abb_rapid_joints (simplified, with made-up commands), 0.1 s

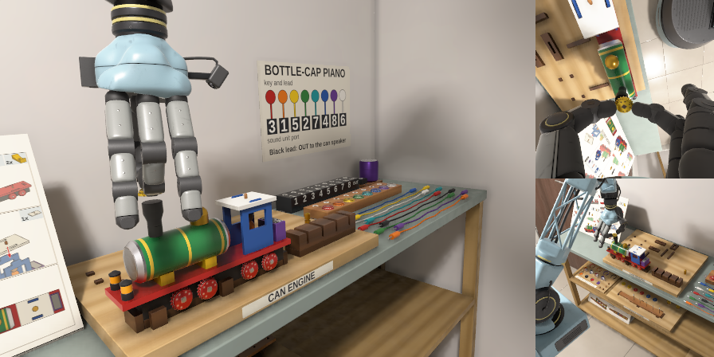R joints 3 41 35 105 -30 42 -120, 663 269 193, 1 5 -100, -97 23 0, 23, tips 0 -25 158, 30 100 174, 0 21 160, -30 100 174. Torso joints 595. Camera 229 402 280, 80 -57 -19, -59 -81 -6
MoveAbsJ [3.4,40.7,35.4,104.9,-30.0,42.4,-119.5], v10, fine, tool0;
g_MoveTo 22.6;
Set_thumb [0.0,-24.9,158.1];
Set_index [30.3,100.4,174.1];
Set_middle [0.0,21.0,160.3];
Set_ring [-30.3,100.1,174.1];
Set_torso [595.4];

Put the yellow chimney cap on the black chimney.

MoveAbsJ [3.8,41.3,35.2,105.3,-30.7,40.6,-120.0], v50, fine, tool0;
g_MoveTo 7.7;
Set_thumb [0.0,-21.3,157.0];
Set_index [30.3,100.7,173.3];
Set_middle [0.0,15.9,158.2];
Set_ring [-30.3,100.0,174.2];
